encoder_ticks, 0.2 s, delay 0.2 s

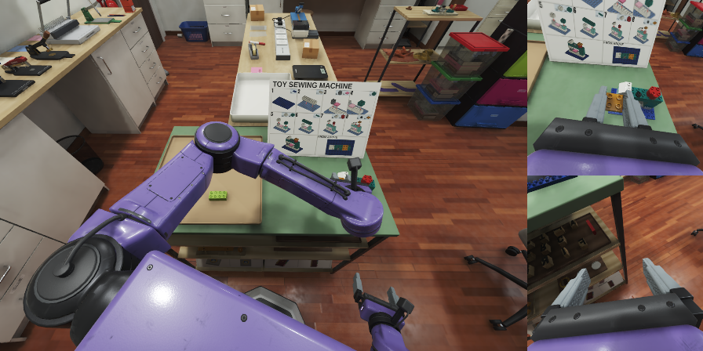R joints 130 135 -15 131 147 -44 -90, 336 -260 719, 82 0 -57, 0 -100 0, 94. L joints 87 5 79 99 -11 121 66, 530 -52 941, 82 17 -55, 20 -98 -1, 31. Torso joints 726. Base. Head 23 54. Camera 118 28 1433, 54 23 -81, 39 -92 0
3526,3582,1881,3533,3723,1551,1024,94,3035,2104,2946,3178,1926,3427,2800,31,726,0,0,2048,2310,2659

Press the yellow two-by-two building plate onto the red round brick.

3526,3582,1881,3533,3723,1552,1024,94,2976,1908,2984,2883,1947,3319,2777,0,726,0,0,2048,2309,2659
